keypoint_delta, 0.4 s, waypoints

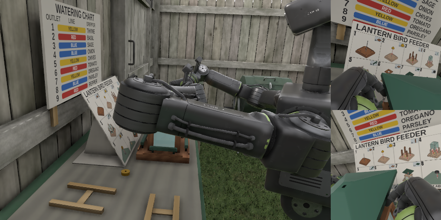R 52 238 1068, -9 58 -81, -100 -4 8, 27, tips 15 17 124, 15 76 125, 6 43 74, -10 40 66, -21 39 60. L -17 240 890, 0 54 84, 100 3 -2, 28, tips 15 -17 125, 15 -76 125, 6 -43 74, -10 -40 66, -21 -39 60. Base. Camera 1271, 1 26 97, 100 -4 0

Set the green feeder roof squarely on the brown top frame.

R500502500501499500501499499t500500500i500500501m500500501r500500499l500500500 L501499501494503499503502498t502500500i500500500m500500500r500500500l500500500 B500500500
